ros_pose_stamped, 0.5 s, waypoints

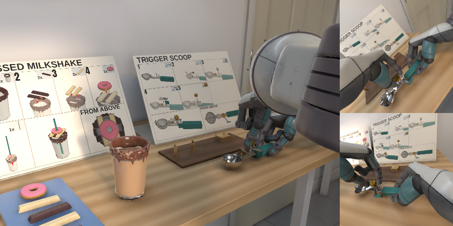R 679 133 18, 9 69 -71, 99 -13 0, 9, tips 24 37 153, 25 78 155, 9 55 78. L 685 215 65, 4 -2 -100, -90 43 -5, 0, tips 5 -45 153, 40 -72 155, 9 -56 87. Camera 223 967 396, 70 -66 -29, -68 -73 2
right_pose: {position: {x: 0.6792, y: 0.1327, z: 0.0180}, orientation: {x: -0.696, y: -0.610, z: -0.284, w: 0.250}}
right_gripper: {position: 0.0092}
right_thumb: {thumb_x: 0.0239, thumb_y: 0.0369, thumb_z: 0.1530}
right_index: {index_x: 0.0246, index_y: 0.0775, index_z: 0.1552}
right_middle: {middle_x: 0.0092, middle_y: 0.0554, middle_z: 0.0783}
left_pose: {position: {x: 0.6855, y: 0.2150, z: 0.0654}, orientation: {x: -0.531, y: 0.847, z: -0.018, w: 0.015}}
left_gripper: {position: 0.0000}
left_thumb: {thumb_x: 0.0045, thumb_y: -0.0449, thumb_z: 0.1529}
left_index: {index_x: 0.0403, index_y: -0.0722, index_z: 0.1551}
left_middle: {middle_x: 0.0088, middle_y: -0.0557, middle_z: 0.0867}

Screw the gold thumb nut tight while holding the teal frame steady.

right_pose: {position: {x: 0.6791, y: 0.1331, z: 0.0093}, orientation: {x: -0.698, y: -0.610, z: -0.280, w: 0.250}}
right_gripper: {position: 0.0000}
right_thumb: {thumb_x: 0.0209, thumb_y: 0.0489, thumb_z: 0.1500}
right_index: {index_x: 0.0253, index_y: 0.0645, index_z: 0.1509}
right_middle: {middle_x: 0.0092, middle_y: 0.0547, middle_z: 0.0789}
left_pose: {position: {x: 0.6863, y: 0.2149, z: 0.0645}, orientation: {x: -0.531, y: 0.847, z: -0.018, w: 0.014}}
left_gripper: {position: 0.0089}
left_thumb: {thumb_x: 0.0233, thumb_y: -0.0399, thumb_z: 0.1527}
left_index: {index_x: 0.0234, index_y: -0.0766, index_z: 0.1547}
left_middle: {middle_x: 0.0089, middle_y: -0.0558, middle_z: 0.0864}
